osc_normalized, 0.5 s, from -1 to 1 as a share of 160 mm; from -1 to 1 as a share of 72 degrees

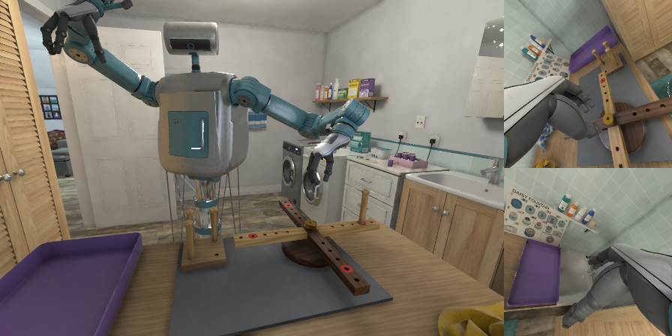R 469 -57 570, 0 0 -100, 100 0 0, 96, tips 15 -12 123, 21 106 124, 4 106 125. L 231 557 230, 1 -1 -100, -81 58 -2, 32, tips 15 -24 125, 24 -71 126, 6 -70 125. Base. Camera 914 590 431, -91 -34 -25, -35 94 0

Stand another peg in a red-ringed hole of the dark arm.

[0.000, 0.000, 0.000, 0.000, 0.000, 0.000, -1.00, 0.000, 0.000, 0.000, 0.000, 0.000, 0.000, 0.000, 0.000, 0.000, 0.293, -0.652, -0.100, 0.007, 0.004, -0.099, 0.34, 0.000, 0.000, 0.000, 0.000, 0.000, 0.000, 0.000, 0.000, 0.000, 0.000, 0.000, 0.000]
